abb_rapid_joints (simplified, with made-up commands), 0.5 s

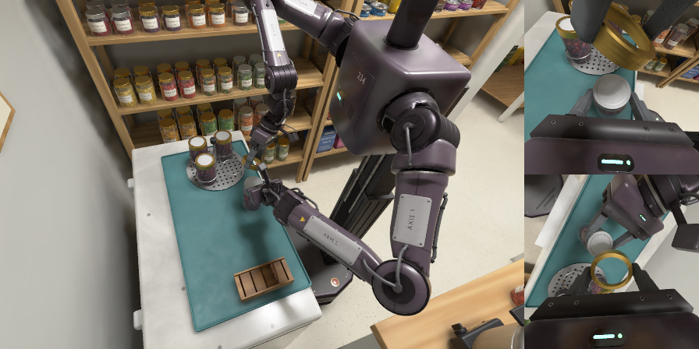R joints 112 24 -122 131 -49 -26 -133, 388 -16 1079, 39 26 -88, 51 74 45, 73. L joints 29 56 -67 118 -31 -13 -134, 381 22 985, 22 -71 -67, -95 -31 1, 66. Torso joints 887. Base. Camera 490 572 1729, -15 -62 -77, -99 15 7
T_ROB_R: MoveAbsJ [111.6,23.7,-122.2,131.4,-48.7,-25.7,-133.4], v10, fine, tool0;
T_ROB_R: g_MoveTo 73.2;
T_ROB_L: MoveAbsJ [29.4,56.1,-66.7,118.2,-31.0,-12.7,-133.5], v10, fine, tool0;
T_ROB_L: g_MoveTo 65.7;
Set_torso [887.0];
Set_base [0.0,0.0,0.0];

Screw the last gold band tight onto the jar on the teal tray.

T_ROB_R: g_MoveTo 64.3;
T_ROB_L: MoveAbsJ [28.2,55.4,-67.5,116.4,-29.0,-12.4,-135.5], v30, fine, tool0;
T_ROB_L: g_MoveTo 60.3;
Set_base [-0.1,0.0,0.0];
